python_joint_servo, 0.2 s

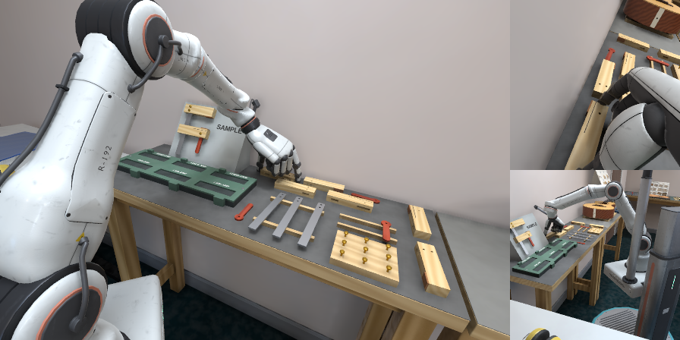R joints -51 29 86 -66 74 107, 598 427 22, 24 20 -95, 65 -76 0, 86, tips 21 -8 177, 21 139 178, 9 61 100, -14 57 89, -30 57 81. Torso joints 388. Base. Camera 216 -267 392, 35 84 -42, 93 -36 6
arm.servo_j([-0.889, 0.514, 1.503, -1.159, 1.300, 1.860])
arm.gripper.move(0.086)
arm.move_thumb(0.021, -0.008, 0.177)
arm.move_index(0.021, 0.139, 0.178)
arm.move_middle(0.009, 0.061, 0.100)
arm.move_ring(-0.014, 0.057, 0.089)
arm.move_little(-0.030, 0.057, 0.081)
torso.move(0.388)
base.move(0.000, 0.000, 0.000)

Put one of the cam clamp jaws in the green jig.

arm.servo_j([-0.889, 0.515, 1.504, -1.158, 1.299, 1.860])
arm.gripper.move(0.071)
arm.move_thumb(0.022, 0.015, 0.179)
arm.move_index(0.022, 0.117, 0.181)
arm.move_middle(0.009, 0.061, 0.096)
arm.move_ring(-0.014, 0.058, 0.085)
arm.move_little(-0.029, 0.057, 0.078)
